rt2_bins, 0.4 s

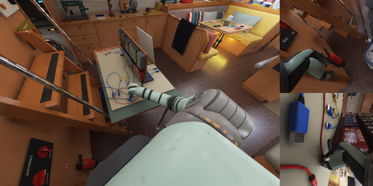R 448 -423 843, -29 -61 -74, 90 -43 1, 0, tips 13 32 104, 13 52 107, 5 37 57. L 134 341 609, 0 0 -100, -98 17 0, 22, tips 12 -22 104, 18 -57 105, 4 -57 105. Base. Head -39 51. Camera 66 -48 1475, 46 -40 -79, -63 -77 2

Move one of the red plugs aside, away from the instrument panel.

0 128 128 133 128 128 128 255 128 128 128 128 128 128 128 128 127 128 128 128 128 128 128 183 128 128 128 128 128 128 128 128 128 128 128 128 128 128
